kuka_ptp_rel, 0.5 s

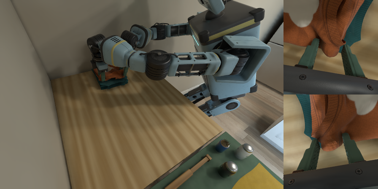R joints 113 -14 -77 52 -115 93 26, 586 116 73, 18 -1 -98, 59 -80 12, 44. L joints 116 19 -80 47 85 -87 -115, 698 191 72, 7 -11 -99, -60 79 -13, 44. Torso joints 354. Base. Camera 439 807 536, 1 -73 -68, -99 -9 8

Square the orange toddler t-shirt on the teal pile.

R: PTP_REL {A1 -0.02, A2 -0.51, A3 -0.09, A4 0.07, A5 -0.03, A6 0.10, A7 0.58}
R: GRIP(57.2)
L: PTP_REL {A1 -0.21, A2 1.51, A3 0.13, A4 2.29, A5 -0.09, A6 -0.13, A7 0.76}
L: GRIP(57.0)
